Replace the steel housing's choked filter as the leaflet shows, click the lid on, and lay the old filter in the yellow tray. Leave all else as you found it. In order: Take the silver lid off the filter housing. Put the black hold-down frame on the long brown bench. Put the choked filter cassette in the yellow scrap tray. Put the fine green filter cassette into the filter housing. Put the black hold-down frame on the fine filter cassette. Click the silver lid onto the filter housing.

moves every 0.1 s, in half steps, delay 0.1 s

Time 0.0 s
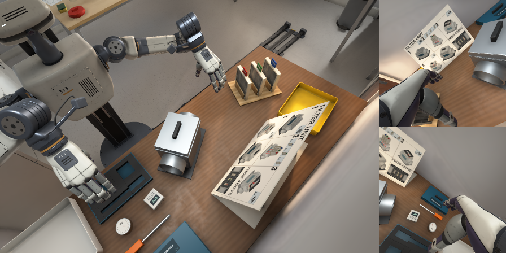C560 R424630288500600500568500427096t515488623i521606624m504606625r487607622l472604602e337619281 L501657393500600500432500573096t515512623i521394624m504394625r487393622l472396602e473666469

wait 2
Ri501500500r500489501l500498501
Ri502500500m501500500r500458494l502476507
Rm502500500r502436467l506446496
Rm502500500r503448447l507438468
Ri501500500r502476456l504462454
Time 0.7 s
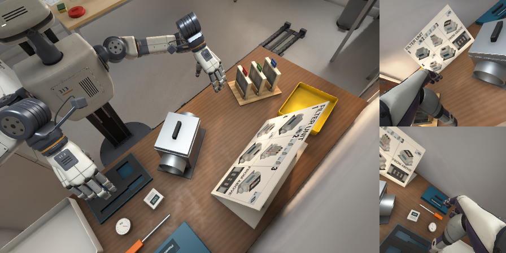C560 R424630288500600500568500427096t515488623i523605624m505606625r488563614l474578609e337619281 L501657393500600500432500573096t515512623i521394624m504394625r487393622l472396602e473666469

Rl502488463
Rl500501484
Rr500501495l501500494
Rr500501496l500500498
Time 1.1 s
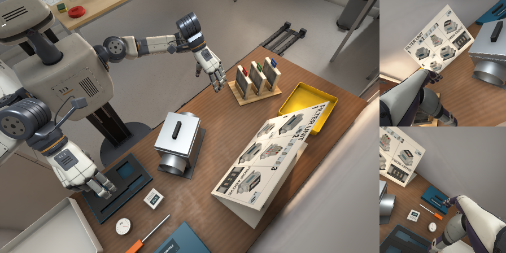C560 R424630288500600500568500427096t515488623i524605624m506606625r490539570l479539562e337619281 L501657393500600500432500573096t515512623i521394624m504394625r487393622l472396602e473666469

Li501500500r500511501l500502501
Li502500500m501500500r500542494l502524507
Lm502500500r502564467l506554496
Li502500500r503552448l507562468
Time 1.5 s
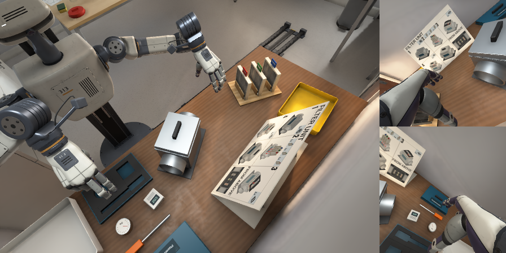C560 R424630288500600500568500427096t515488623i524605624m506606625r490540567l478539560e337619281 L501657393500600500432500573096t515512623i522395624m504394625r487400622l472397603e473666469

Lr502524456l504538454
Ll502512463
Lr500500495l500500484
Rt500501500i500499500m500499500 Lr500499495l501500494
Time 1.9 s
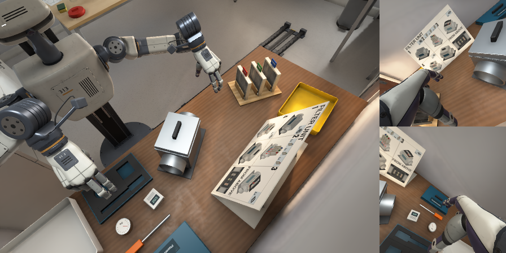C560 R424630288500600500568500427096t515488623i524605624m506606625r490540567l478539560e337619281 L501657393500600500432500573096t515512623i524395624m506394625r490460571l478461565e473666469

R511504511500496500500t500512501i500485501m500488500 L507494498500494500500r500500498l501500498e502492499
R527510530500490500500i500485501 L520484495500486500500r500500498e509472496
R550520555500484500500t500514501i500487500m500488500 L537470491500476500500r500500499e515460490
R567526574500478500500t500511500i500489500m500488500 L552460491500468500500e521452477
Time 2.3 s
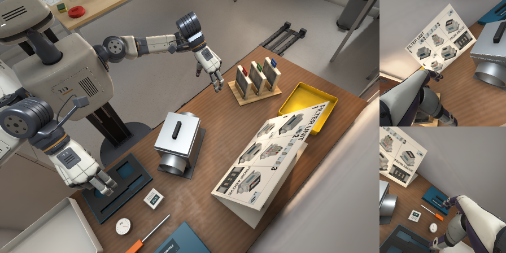C560 R426631290500600500570500428083t515497624i524593626m506597625r490540567l478539560e338619281 L502656392500600500429500571096t515512623i524395624m506394625r490460568l479461560e474664469

R581530585500476500500t500512500i500488500m500488500 L559452489500462500500e522454462
R582532588500474500500t500513500i500488500m500488500 L561452487500460500500r500500499e521454458
R582532588500474500500t500512500i500488500m500488500 L562452485500460500500e520452456
R580530587501472498500t500510500i500489500m500488500 L561452487501460498500e519454453
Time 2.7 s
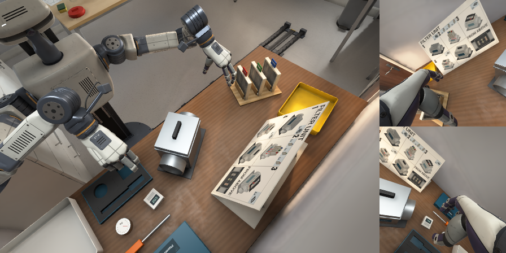C560 R440636305499600500580501440055t515511624i524579625m506583625r490540567l478539560e351620286 L512648390499600500415499553096t515512623i524395624m506394625r490460567l479461560e478655463

R580530587501474498500t500509500i500495500m500489500 L553458489501466498500e516460457
R580530587501474498500t500504500i500496500m500495500 L541466492501472498500e512468464
R580530587500474500500t500503500m500497500 L526480495501484498500
R578528587501474498500t500500499i500499500 L511490499499492498500
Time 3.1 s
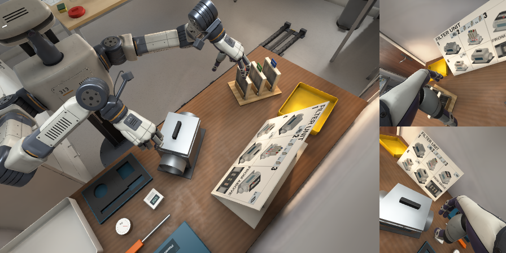C560 R455642321500600500589500455032t515522625i524570625m506570625r490540567l478539560e365623294 L522640388499600500405499532096t515512623i524395624m506394625r490460567l479461560e481647454

R570528579501476498500t500506499i500497499m500496499r500500498l501500499
R556522562501482498500t500499500i500499500m500499500r500500499e543500540
R534512536501488498500t500504499i500498499m500498499e524492525
R514506516t501508499i499496500m500496499r500500497l500500498
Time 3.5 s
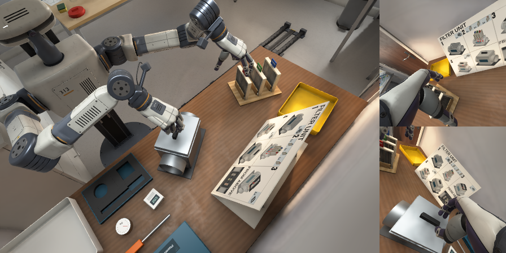C560 R469648336499600500595501469026t515525624i524567625m506567625r490540566l479539559e376624304 L524639388500600500404500528096t515512623i524395624m506394625r490460567l479461560e481646453

Rt500501500i500501500m500501500r500500501l500500501
Rr500500501l500500501
hold
hold
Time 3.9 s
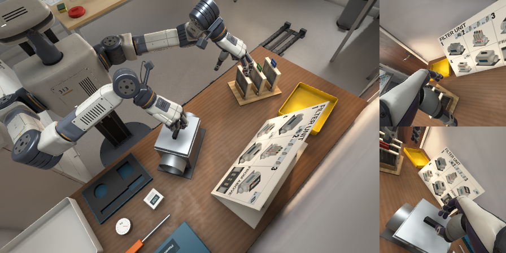C560 R471648338500600500596500471024t515528624i523567625m506567625r490540566l479539559e377624305 L524639388501600500404501529096t515512623i524395624m506394625r490460567l479461560e481646454

hold
R500502500
R501514498e497494497
R501528498e491490494
R501538498
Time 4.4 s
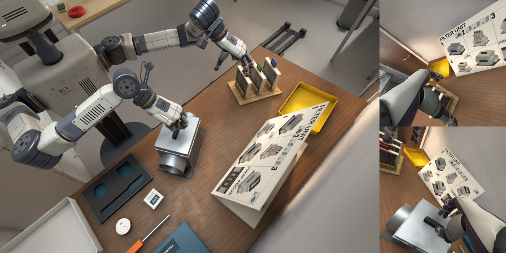C560 R471649338500600501596500471027t515526624i524568625m506568625r490540566l479539560e377623305 L524639388501600500404501529096t515512623i524395624m506394625r490460567l479461560e481645454

R500542500
R501542498
R501536498t500504500i500496500m500496500
R501522498
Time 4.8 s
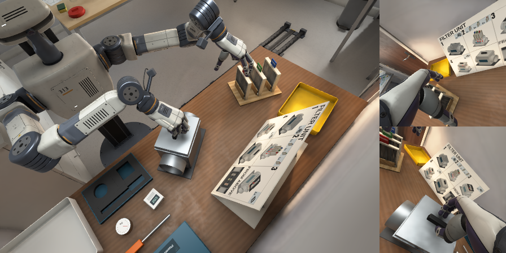C560 R471657338500600500596500471027t515526624i524568625m506568625r490540566l479539560e376625304 L524639388501600500404501529096t515512623i524395624m506394625r490460567l479461560e481645454

R500510500i500496500m500496500
Rt500503500i500496500m500496500
Ri500496500m500496500
Rt500502500i500496500m500496500
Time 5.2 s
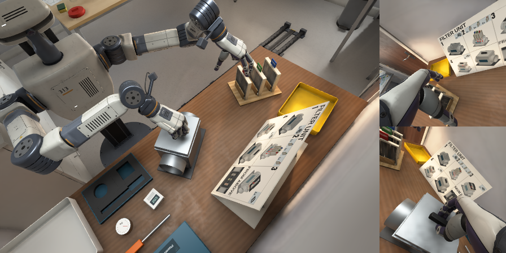C560 R471660338500600500596500471018t515530624i524563625m506564625r490540566l479539560e376626303 L524639388501600500404501529096t515512623i524395624m506394625r490460567l479461560e481645454

Rt500503500i500496500m500495500
Ri500496500m500496500
Rt500503500i500495500m500495500
Rt500505499i499498499m500498499
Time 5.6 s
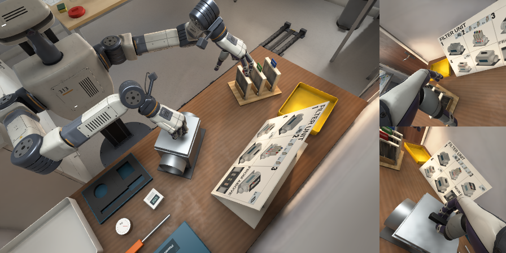C560 R471659338500600500596500471011t515532624i524558626m506558626r490540566l479539560e376626303 L524639388500600500404501529096t515512623i524395624m506394625r490460567l479461560e481645454

Rt501516495i498493497m500493496r500500497l500501498
Rt503526489i497488494m499489493l501500497
Rt503527488i498487494m499487493r500500497l501500497
Rt503527488i498486494m499486493r500500497l501501497
R498494499i498486495r500500497l501501497
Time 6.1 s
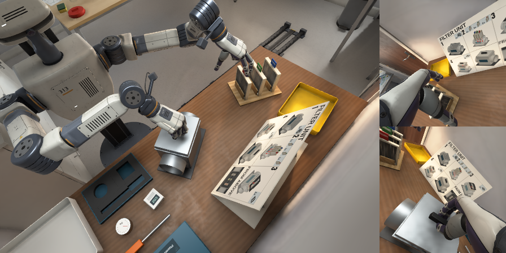C560 R471660338500600500596500471008t515534624i523558625m505558625r490540563l479539557e376626303 L524639388500600500404501529096t515512623i524395624m506394625r490460567l479461560e481645454

R496486501r500500497
R493478502r500500497l500500498
R491470502
R489472503t503526489r500501497l500500498
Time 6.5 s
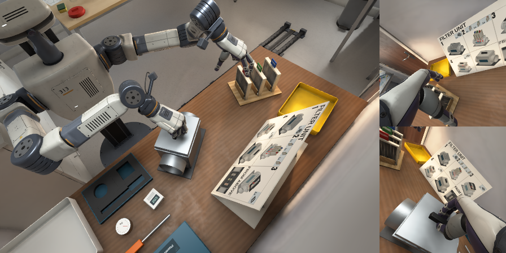C560 R471659338500600501596500471008t515535623i523558625m505558625r490540560l479540554e376626303 L524639387500600500404500529096t515512623i524395624m506394625r490460567l479461560e481645454

hold
R500494500
Rr500501499l500501499
hold
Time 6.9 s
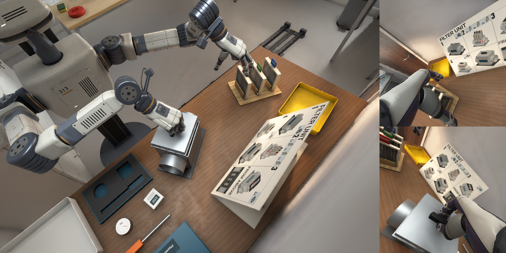C560 R469655338500600500596500471008t515535623i523558625m505558625r490541557l479540552e375624303 L524639388501600500404501529096t515512623i524395624m506394625r490460567l479461560e481645454

hold
R498498501r499501499l500501499 L500498500
R498486499t502521492i498488496m500489495 L492502492
R498464499t502518494i498490496m500490496r500501499 L477508477e502498492
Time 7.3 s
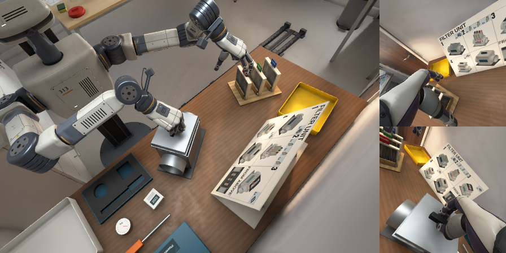C560 R469655338500600500596500471008t515535623i523558625m505558625r490542556l478541551e375624303 L524639388501600500404501529096t515512623i524395624m506394625r490460567l479461560e481645454

R485448486t501515495i499491497m500492496e499482504 L454514457e502488494
R462448465t501514495m500492496r500501500e467480475 L435520441e503482488
R437464440t501513496i499493498m500493497 L423524430e503478482
R422476426500500500500 L417526422
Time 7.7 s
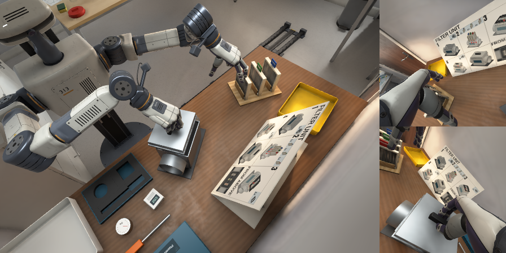C560 R467648336500600500596500471009t515534624i524557625m506558625r490543556l478542551e373621302 L517641381501600500404501528096t515512623i524395624m506394625r490460567l479461560e481644452

R417492422t501512496i499494497m499494497e454500457 L417526422e504464470
R418496420e416514441 L419526425499500502500e503458466
R419496423t501511497i499495498 L421524430e500450461
R415494422 L420524427e500452454
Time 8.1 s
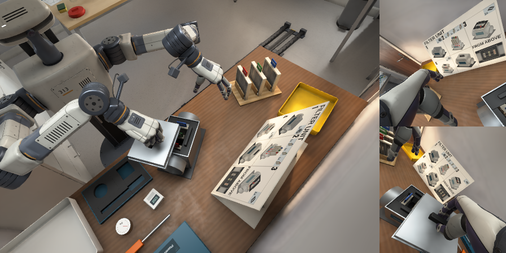C560 R452645322500600500596500471009t515533624i524557625m506558625r490543556l478542551e359622290 L501646366501600500404501528096t515512623i524395624m506394625r490460567l479461560e482638447

R415496422 L419526425e498456446
R418496420 L420526425e494454436
R420496421m500495498 L420526427e491456431
R420496421 L422526428e488458429
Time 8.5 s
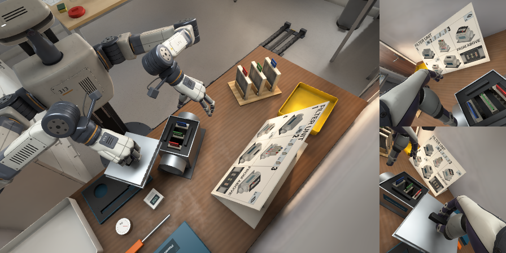C560 R436644307500600500596500471010t515533624i524558625m506558625r490543556l478542551e341624281 L486651352500600500404500528096t515512623i524395624m506394625r490460567l479461560e482630436

R419494423 L430522438e487468432
R419494425 L443518450e486470445
R427496431 L465510468e488474466
R443496448 L485506486
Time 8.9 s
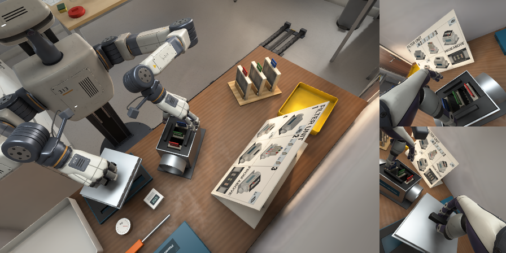C560 R420644292500600500596500471010t515533624i524558625m506558625r490543556l478542551e324628276 L472656340500600500404500528096t515512623i524395624m506394625r490460567l479461560e479623424

R463496467 L497502497
R485498486
hold
hold
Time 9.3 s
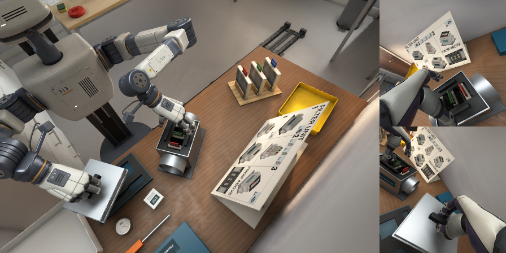C560 R412644284500600500596500471010t515533624i524558625m506558625r490543556l478542551e315630276 L470657338500600500404500528096t515512623i524395624m506394625r490460567l479461560e478621422

hold
hold
L502518501
L502536501
L502548501
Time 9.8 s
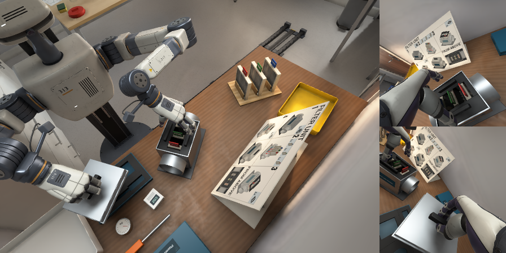C560 R412644284500600500596500471010t515533624i524558625m506558625r490543556l478542551e315630276 L470657338500600500404500529096t515512623i524395624m506394625r490460567l479461560e478621422

L501544502t500495501i500507501m500506500
L501530502t500488501i500508501m500512500
L499514502t500492501i500507501m500512500
Lt500498500i500505500m500505500
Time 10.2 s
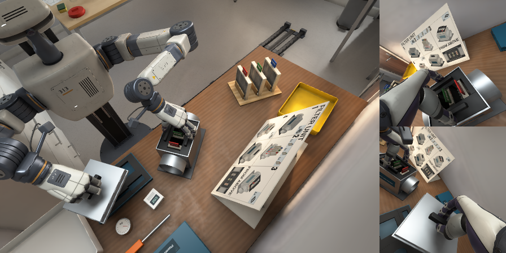C560 R412644284500600500596500471010t515533624i524558625m506558625r490543556l478542551e315630276 L471665338500600500404500528092t515507624i524401625m506400625r490460567l479461560e480625422

Lt500493502i500503501l500500499
L500502500t500479502i499508501m500507500r500500497l500500498
Lt501466501i499513502m500513500l500500497
Lt501465501i499516502m500515500r500500497l501500497
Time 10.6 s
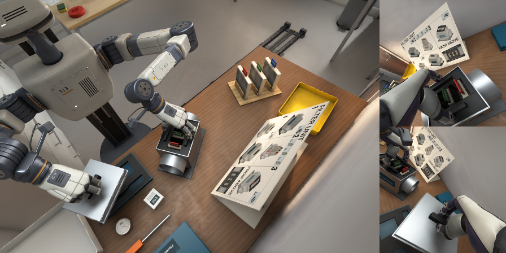C560 R412644284500600500596500471010t515533624i524558625m506558625r490543556l478542551e315630276 L471666338500600500404500528088t515506624i524403626m506403625r490460566l479461559e480625422

R500498500 Lt501466500i499517502m500517500r500500497
Lm500517499r500500497l501499497
Li499517501r500500497
Lr500500497l500500498
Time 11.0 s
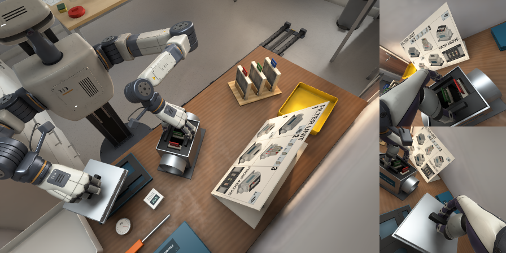C560 R412644284500600500596500471010t515533624i524558625m506558625r490543556l478542551e315630276 L471666338500600500404500528086t515504625i524403626m506403625r490460561l479461555e480625422

L500488500r500499497l500500498
L500464500
L507438504e493470504
L520422511500498500500r500499498l500499499e492462514
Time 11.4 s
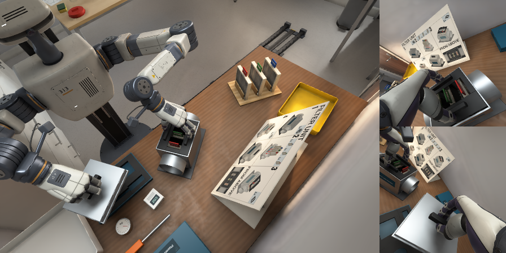C560 R412644284500600500596500471010t515533624i524558625m506558625r490543556l478542551e315630276 L471662338500600500404500529086t515504625i524403625m506403625r490460558l479460553e479625422

L545434526500494500500
L574466542500488500500
L595496554500486500500r499499499l500499499
L604508559500484500500
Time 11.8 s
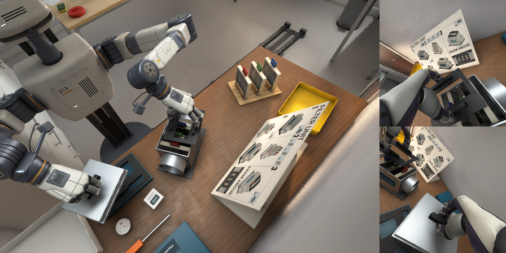C560 R412644284500600500596500471010t515533624i524558625m506558625r490543556l478542551e315630276 L481652344500600500403500524086t515504625i524403625m506403625r490459557l478460552e479620427

L606510559500484500500e506518562
L604510561501484498500r500499499e503516559
L606508561501484498500e502518554
L604510559500486500500e500516546
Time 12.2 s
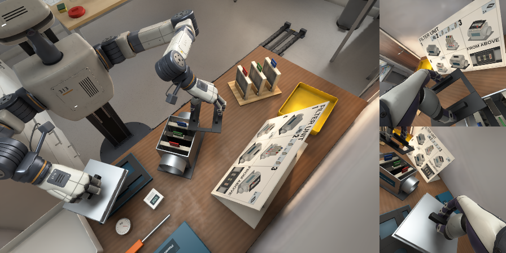C560 R412644284500600500596500471010t515533624i524558625m506558625r490543556l478542551e315630276 L501654355500600500401500514086t515504625i524403625m506403625r490458556l478459551e480624439

L601518556498486499500
L593534554499486498500
L574560542501488498500
L545590526
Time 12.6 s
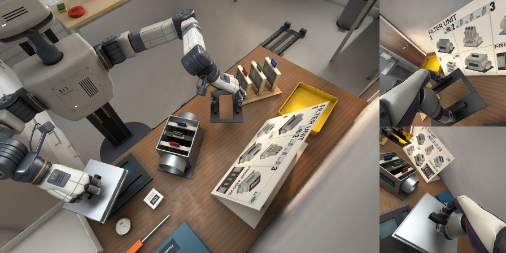C560 R412644284500600500596500471010t515533624i524558625m506558625r490543556l478542551e315630276 L520659365500600500400500505086t515504625i524403625m506403625r490457556l478459551e481628447

L518610511
L503618503e503536513
L498604499e501530511
L498584499e501520502
